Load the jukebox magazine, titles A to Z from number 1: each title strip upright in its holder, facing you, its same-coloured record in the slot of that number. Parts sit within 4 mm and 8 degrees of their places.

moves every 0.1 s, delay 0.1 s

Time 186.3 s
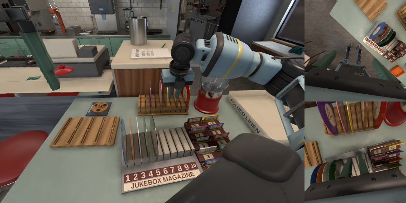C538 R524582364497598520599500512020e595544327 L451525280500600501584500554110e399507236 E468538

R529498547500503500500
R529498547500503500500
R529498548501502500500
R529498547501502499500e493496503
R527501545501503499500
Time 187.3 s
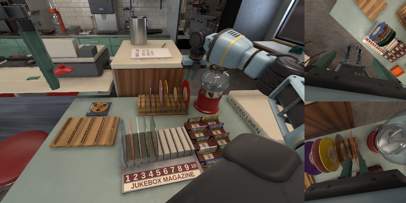C538 R550585404499598521600500504020e591544329 L451525280500600501584500554110e399507236 E468538

hold
R499500500
hold
hold
R499505500
R499510501
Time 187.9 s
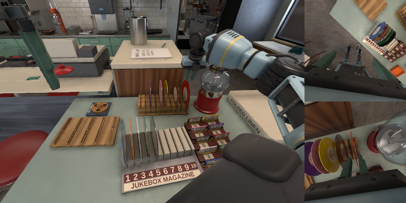C538 R550585404499598521600500504020e591544329 L451525280500600501584500554110e399507236 E468538

R500515501
R500518500
R500517500
R500512500
R500506500
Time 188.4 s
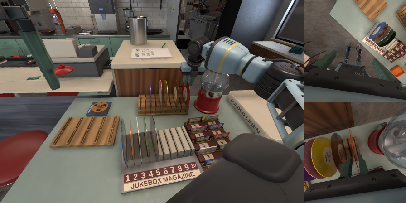C538 R549593405499598521600500504020e591547329 L451525280500600501584500554110e399507236 E468538

hold
hold
R500500500500500500480
hold
hold
hold
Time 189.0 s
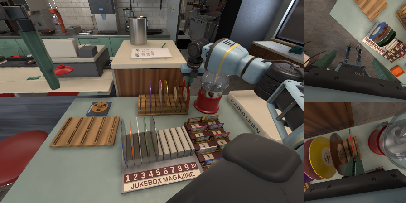C538 R549594405499598521600500504002e592548329 L451525280500600501584500554110e399507236 E468538

hold
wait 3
R500492500
R500483500
R499470500
R499460497e498483499
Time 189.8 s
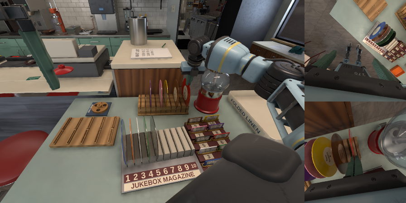C538 R550592405500598521600500504001e591547329 L451525280500600501584500554110e399507236 E468538

R500456486
R501459473
R500468461
R497474454
R492481449499499500500
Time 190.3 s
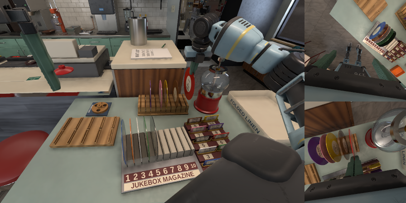C538 R549571394499598521600500504001e596541326 L451526280500600501584500554110e399507236 E468538

R486487448499498500500
R479494449
R474500450499498500500e506497496
R469507453499497500500
R466510456499496500500
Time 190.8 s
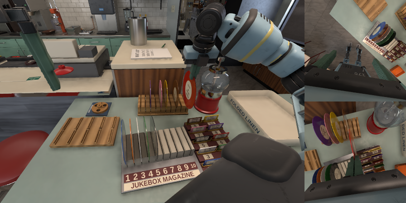C538 R540565367499598521600500507001e604540322 L451526280500600501584500554110e399507236 E468538

R463512457499496500500
R463513458499497501500
R464514458499497501500
R465514459500496500500e476496512
R467516462500496500500
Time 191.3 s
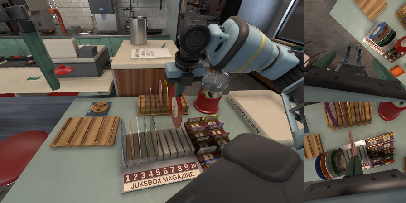C538 R522571344497598521599500513001e596540326 L451525280500600501584500554110e399507236 E468538

R471517467
R481518477499498500500
R490515488
R497508496
R500503499
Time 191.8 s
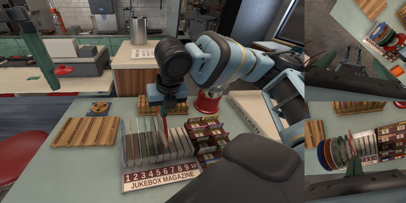C538 R509580330497598521598499517001e585540331 L451526280500600501584500554110e399507236 E468538

hold
hold
hold
R500504501
R500508500
R500510500
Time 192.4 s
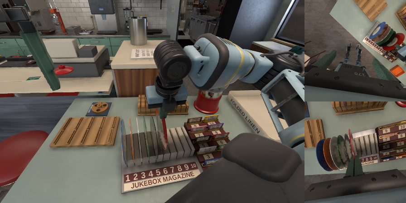C538 R509581329497598520598500517001e585541331 L451526280500600501584500554110e399507236 E468538

R500511500
R500515500
R500519500
R500521500
R500520500
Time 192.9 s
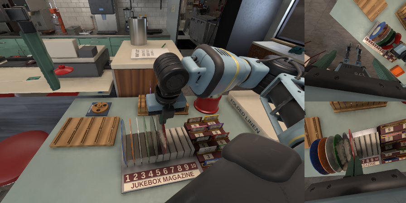C538 R509589329497598520598500517001e586544331 L451526280500600501584500554110e399507236 E468538

R500514499e502503500
R500508500
R500503500
hold
hold
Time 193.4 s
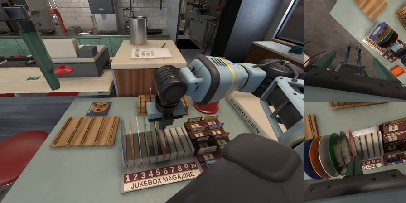C538 R509595329497598521598500517001e586546331 L451525280500600501584500554110e399507236 E468538

R500502500500500500519
hold
hold
hold
hold
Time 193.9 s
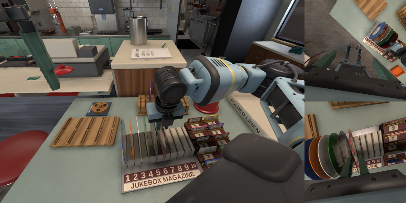C538 R509595329497598521598500517020e586546331 L451525280500600501584500554110e399507236 E468538

hold
R500493500
R500484501
R500475508500501500500
R501471517
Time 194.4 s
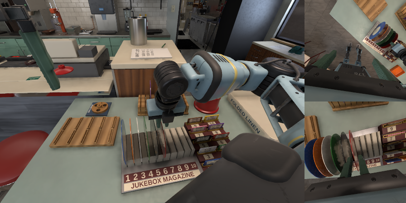C538 R509591330497598521599500517020e586545331 L451525280500600501584500554110e399507236 E468538

R502479533500502500500
R502490547500502500500
R502497554500503500500e500499500
R502498554500503500500e497497501
R502498554500503500500
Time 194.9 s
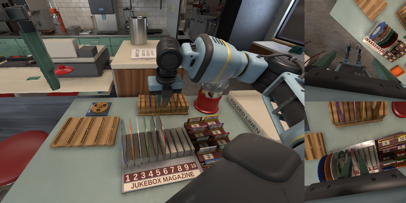C538 R510583352497598520599500513020e587543331 L451525280500600501584500554110e399507236 E468538

R502498554501503500500
R502498554501503500500
R501498554501502500500
R501498555501502500500
R501499554501503500500
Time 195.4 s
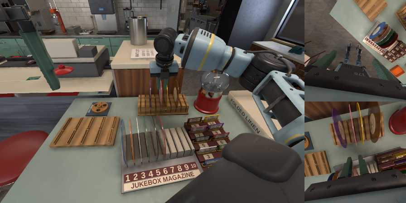C538 R511581378498598520600500508020e579542333 L451525280500600501584500554110e399507236 E468538

R502502551501503500500e471496505
R501506545501502500500
R501509530
R500512515501501500500
R500508506
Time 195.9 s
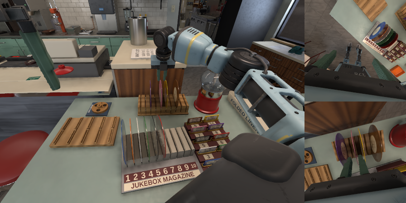C538 R512584402499598520600500504020e565542335 L451525280500600501584500554110e399507236 E468538

hold
hold
hold
hold
R500505500
R500510500
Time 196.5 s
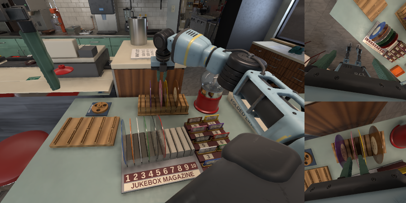C538 R512585403499598521600500504020e564543336 L451525280500600501584500554110e399507236 E468538

R501515500
R501517501
R500516501
R500512500
R500506500
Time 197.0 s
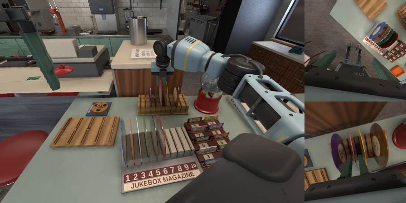C538 R512593404499598521600500504020e564546336 L451525280500600501584500554110e399507236 E468538

hold
R500500500
R500500500500499500480
hold
R500500500500500500500
